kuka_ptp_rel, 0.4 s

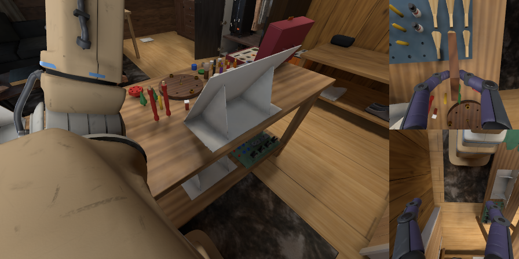R joints 144 19 -107 99 -83 45 76, 367 -176 211, 0 0 -100, 0 100 0, 126, tips 0 -74 146, 0 74 147. L joints 156 17 83 98 41 55 31, 103 660 210, -17 9 -98, 0 100 9, 12, tips 0 15 144, 0 -13 145. Torso joints 346. Base. Head 55 45. Camera 88 69 443, 40 58 -71, 82 -57 0

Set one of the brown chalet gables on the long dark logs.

R: PTP_REL {A1 -0.09, A2 -0.20, A3 -0.17, A4 -0.35, A5 0.00, A6 0.02, A7 -0.23}
L: PTP_REL {A1 -0.08, A2 0.06, A3 0.21, A4 -0.16, A5 -0.03, A6 0.06, A7 0.19}
L: GRIP(0.0)
SET_base({forward -101.8, left -6.5, turn_left 0.31})
